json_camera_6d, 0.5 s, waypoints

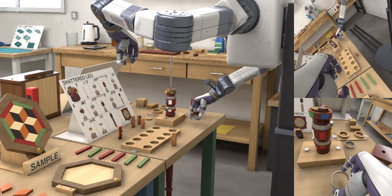R 240 90 2071, -39 92 -3, -53 -20 82, 30, tips 15 14 124, 15 73 126, 6 45 64, -10 42 57, -22 41 52. L -65 -112 1408, 0 97 23, -50 20 -85, 23, tips 16 -21 107, 17 -73 108, 6 -44 74, -10 -40 66, -21 -39 59. Base. Camera 587, 0 -97 -23
{"right": {"position": [0.240, 0.090, 2.071], "rotation": [-0.754, -0.335, -0.565, -0.529, -0.201, 0.825], "gripper": 0.030, "thumb": [0.015, 0.014, 0.124], "index": [0.015, 0.073, 0.126], "middle": [0.006, 0.045, 0.064], "ring": [-0.010, 0.042, 0.057], "little": [-0.022, 0.041, 0.052]}, "left": {"position": [-0.065, -0.112, 1.408], "rotation": [0.868, 0.118, -0.482, -0.496, 0.198, -0.845], "gripper": 0.023, "thumb": [0.016, -0.021, 0.107], "index": [0.017, -0.073, 0.108], "middle": [0.006, -0.044, 0.074], "ring": [-0.010, -0.040, 0.066], "little": [-0.021, -0.039, 0.059]}, "base": [0.000, 0.000, 0.000]}

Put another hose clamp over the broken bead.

{"right": {"position": [0.221, 0.028, 2.096], "rotation": [-0.741, -0.281, -0.610, -0.557, -0.251, 0.792], "gripper": 0.014, "thumb": [0.016, 0.030, 0.122], "index": [0.017, 0.056, 0.123], "middle": [0.006, 0.045, 0.063], "ring": [-0.010, 0.043, 0.056], "little": [-0.022, 0.042, 0.051]}, "left": {"position": [-0.065, -0.112, 1.408], "rotation": [0.868, 0.118, -0.482, -0.496, 0.198, -0.845], "gripper": 0.023, "thumb": [0.017, -0.020, 0.106], "index": [0.017, -0.073, 0.108], "middle": [0.007, -0.044, 0.074], "ring": [-0.010, -0.040, 0.066], "little": [-0.021, -0.039, 0.059]}, "base": [0.000, 0.000, 0.000]}
